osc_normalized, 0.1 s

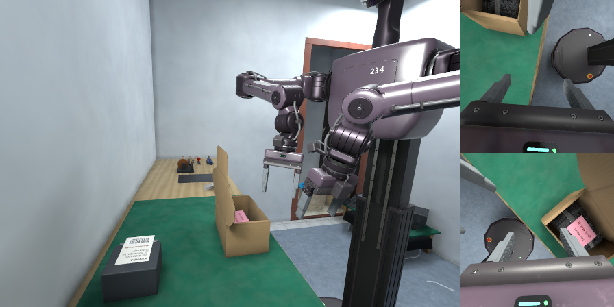R 409 -52 221, 18 9 -98, 63 -78 4, 78. L 385 69 202, 2 -30 -95, -99 16 -7, 92. Base. Camera 823 403 442, -46 -87 -18, -88 47 3

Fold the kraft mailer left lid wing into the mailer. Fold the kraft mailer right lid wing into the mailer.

[0.001, -0.040, 0.012, 0.001, 0.001, -0.107, 0.31, 0.117, -0.021, 0.048, -0.024, 0.042, -0.039, 0.06, 0.000, 0.000, 0.000]
